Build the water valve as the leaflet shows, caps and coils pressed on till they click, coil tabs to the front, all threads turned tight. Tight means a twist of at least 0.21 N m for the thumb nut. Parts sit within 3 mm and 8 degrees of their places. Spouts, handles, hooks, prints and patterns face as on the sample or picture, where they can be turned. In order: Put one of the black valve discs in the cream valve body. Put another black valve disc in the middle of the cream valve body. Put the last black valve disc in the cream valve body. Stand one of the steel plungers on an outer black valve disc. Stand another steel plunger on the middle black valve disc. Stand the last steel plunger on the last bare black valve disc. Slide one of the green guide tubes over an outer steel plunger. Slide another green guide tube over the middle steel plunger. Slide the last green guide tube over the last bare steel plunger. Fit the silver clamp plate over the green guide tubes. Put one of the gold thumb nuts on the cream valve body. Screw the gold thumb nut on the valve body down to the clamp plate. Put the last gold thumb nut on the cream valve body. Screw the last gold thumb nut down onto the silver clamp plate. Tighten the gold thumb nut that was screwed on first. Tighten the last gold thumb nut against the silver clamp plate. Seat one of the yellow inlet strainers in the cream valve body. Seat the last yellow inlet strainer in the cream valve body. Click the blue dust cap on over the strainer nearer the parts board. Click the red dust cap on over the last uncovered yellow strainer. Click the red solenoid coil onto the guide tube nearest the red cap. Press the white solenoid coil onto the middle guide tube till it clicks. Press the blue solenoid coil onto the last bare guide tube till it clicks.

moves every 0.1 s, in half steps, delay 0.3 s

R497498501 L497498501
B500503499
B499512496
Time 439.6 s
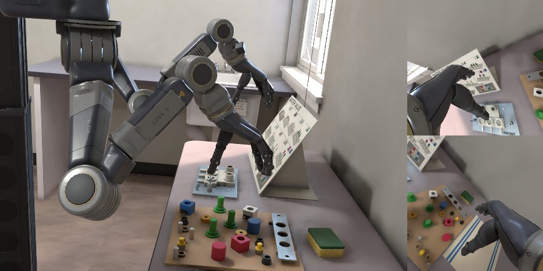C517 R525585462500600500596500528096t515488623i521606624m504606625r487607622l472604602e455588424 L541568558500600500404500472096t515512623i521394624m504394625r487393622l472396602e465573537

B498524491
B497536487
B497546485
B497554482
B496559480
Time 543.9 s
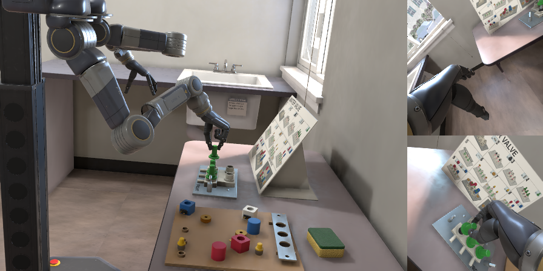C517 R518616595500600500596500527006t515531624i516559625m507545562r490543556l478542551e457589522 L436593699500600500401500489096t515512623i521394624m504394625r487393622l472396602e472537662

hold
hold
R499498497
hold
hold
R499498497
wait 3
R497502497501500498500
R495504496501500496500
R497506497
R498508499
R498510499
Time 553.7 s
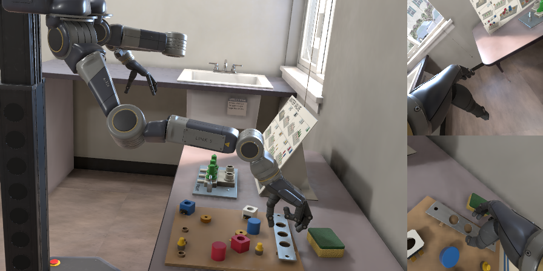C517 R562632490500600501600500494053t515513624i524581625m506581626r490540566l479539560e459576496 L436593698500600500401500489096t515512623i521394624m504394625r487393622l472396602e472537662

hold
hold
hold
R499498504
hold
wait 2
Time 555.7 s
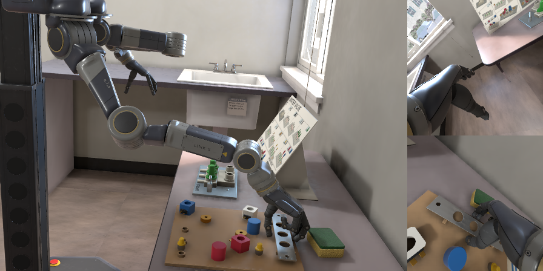C517 R562639491500600500600500493053t515513624i524581625m506581626r490540566l479539560e459577497 L436593698500600500401500489096t515512623i521394624m504394625r487393622l472396602e472537662

R496496499
R496492499t500505500i500496500m500495499
R498490499t500505500i500495500
Rt500505500i500495500m500495500
Rt500504500i500495500m500496500
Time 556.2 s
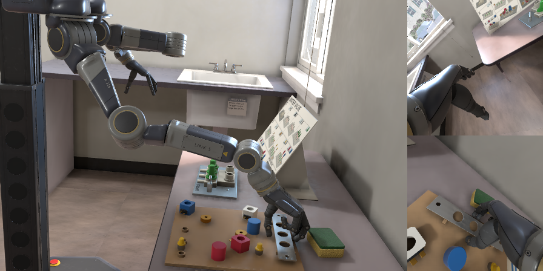C517 R562638491500600500600500493053t515513624i524581625m506581626r490540566l479539560e459577497 L436593698500600500401500489096t515512623i521394624m504394625r487393622l472396602e472537662

Rt500504500i500495500m500496500
Rt500504500i500496500m500495500
Rt501500500i499500500m500500501
Rt501511498i499496499m500496499r500500499l500500499
Rt502523495i499490498m500491497r500500497l500500497
Rt502530491i499486497m500487495
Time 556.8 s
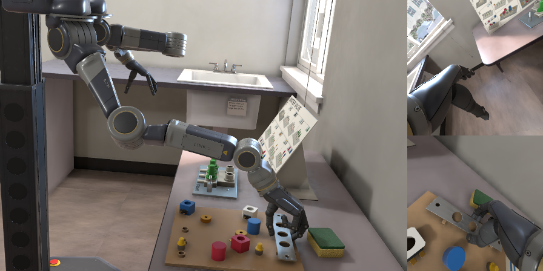C517 R562637490500600500600500493039t515518624i524573625m506573625r490540566l479539560e459577497 L436593698500600500401500489096t515512623i521394624m504394625r487393622l472396602e472537662

Rm499487495r500500497l501500497
Rt502529491i498484496m499485495r500500497
Rr500500497l501500498
Rr500500497l500500498
hold
R497496501r500501497l500500498
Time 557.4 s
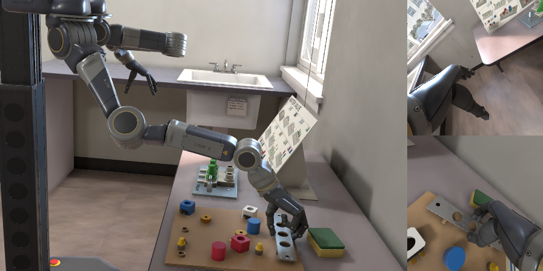C517 R562638490500600500600500493036t515521624i524572625m506572625r490540562l479539556e459577497 L436593698500600500401500489096t515512623i521394624m504394625r487393622l472396602e472537662

R497480503
R495460509l500501498
R485442524t503527492i499486497m500486496r499501499
R475426544e480506486
R465430566t504529490m499488496r500501499l500501499
R459444581
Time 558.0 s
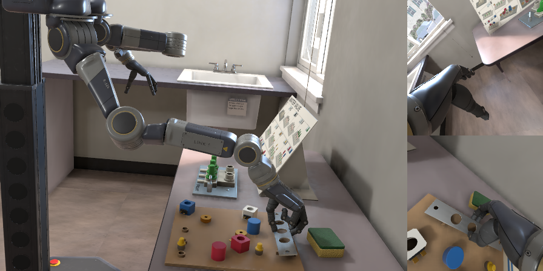C517 R562634491500600500600500493029t514525624i523569624m506569624r491541558l479540553e458578496 L436593698500600500401500489096t515512623i521394624m504394625r487393622l472396602e472537662

R454462589
R452472595t505529490r499501499
R451480597e489522519
R451486597e490520520
R451492597e492520527
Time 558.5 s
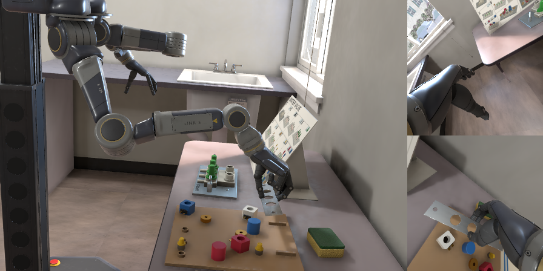C517 R553618510500600500600500493028t514524624i524567625m506568624r490542556l478541551e451583496 L436593698500600500401500489096t515512623i521394624m504394625r487393622l472396602e472537662

R451496597e495518530
R452498595e498514529
R452498595e501512530
R449500596e505510532
R449502596e509508533
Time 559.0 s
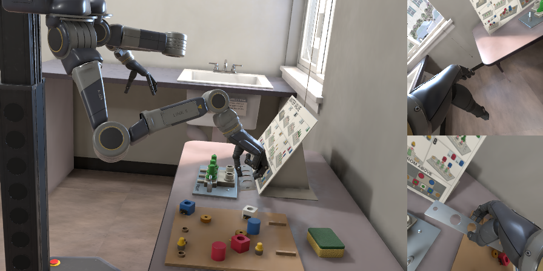C517 R540615536500600500600500492028t514524624i524567625m506568624r490542556l478541551e447589503 L436593698500600500401500489096t515512623i521394624m504394625r487393622l472396602e472537662

R452502595e513506535
R452504593e516502536
R454508589e518500537
R457510580e517500534
R468514556t505530490m500489497r500501500
